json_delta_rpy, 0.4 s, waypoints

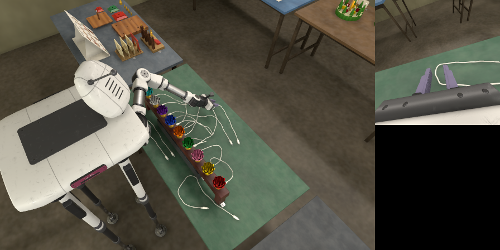R 858 109 867, 78 -6 -62, -9 -100 -2, 29. Base. Camera 63 -723 2248, 32 47 -82, 81 -58 -2

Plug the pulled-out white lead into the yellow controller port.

{"arm": {"position": {"x": 7.2, "y": -35.2, "z": 59.1}, "rotation": {"roll": 1.5, "pitch": -8.5, "yaw": -23.9}}}
